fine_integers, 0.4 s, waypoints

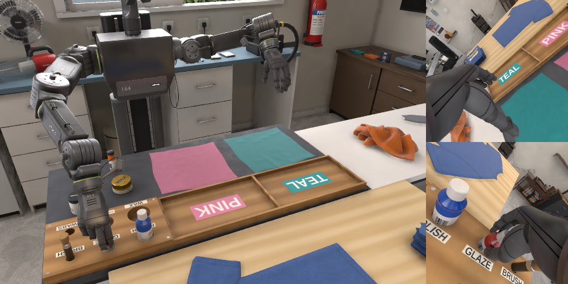R 746 -221 59, 0 0 -100, 100 1 0, 26, tips 13 19 105, 20 57 106, 5 58 105, -8 36 47, -18 35 43. L 446 381 246, 0 0 -100, -100 0 0, 81, tips 13 10 103, 18 -89 104, 3 -90 105, -11 -90 102, -24 -88 86. Base. Camera 1345 -188 618, -81 32 -49, 37 93 -1
74569,-22107,5936,-22136,-22266,-54,2623,1332,1886,10469,2045,5724,10601,467,5813,10523,-813,3620,4703,-1838,3507,4286,44606,38144,24646,22183,-22201,-3,8060,1262,1035,10330,1773,-8905,10425,336,-8954,10525,-1054,-9012,10210,-2367,-8788,8574,0,0,0

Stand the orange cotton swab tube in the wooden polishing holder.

74576,-22110,5930,-22120,-22294,-53,3665,1277,1485,10469,2046,6426,10551,466,6366,10522,-809,3377,5239,-1790,3296,4651,44615,38152,24644,22179,-22197,-1,8060,1262,1035,10330,1773,-8905,10425,336,-8954,10525,-1054,-9012,10210,-2367,-8788,8574,-22,-12,-1
